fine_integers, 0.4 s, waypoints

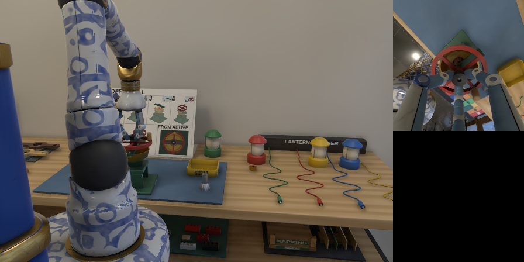R 421 224 183, 0 0 -100, 69 -73 0, 22, tips 0 -18 146, 19 10 146, -14 9 145. Base. Camera -397 -445 503, 85 45 -28, 47 -88 0
42130,22436,18316,-29177,-11633,24,2170,0,-1849,14553,1907,990,14623,-1383,914,14512,0,0,0

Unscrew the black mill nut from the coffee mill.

42321,22530,18391,-20907,-23421,30,712,0,-115,13641,-391,-710,13225,892,332,13232,15,5,0
